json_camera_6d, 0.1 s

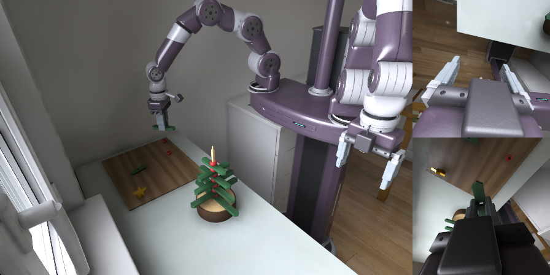R -173 -48 1065, 5 85 52, 23 -52 82, 21. L 368 79 618, 7 85 52, -58 -39 72, 94. Base. Camera 1529, -6 -85 -52
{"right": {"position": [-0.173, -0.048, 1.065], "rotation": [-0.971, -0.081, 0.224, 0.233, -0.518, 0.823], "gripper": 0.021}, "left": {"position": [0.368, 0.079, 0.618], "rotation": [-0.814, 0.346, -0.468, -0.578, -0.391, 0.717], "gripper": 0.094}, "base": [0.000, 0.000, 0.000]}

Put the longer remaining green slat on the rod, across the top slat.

{"right": {"position": [-0.145, -0.043, 1.022], "rotation": [-0.996, 0.016, 0.088, 0.067, -0.519, 0.852], "gripper": 0.012}, "left": {"position": [0.368, 0.079, 0.618], "rotation": [-0.814, 0.345, -0.468, -0.578, -0.392, 0.716], "gripper": 0.094}, "base": [0.000, 0.000, 0.000]}
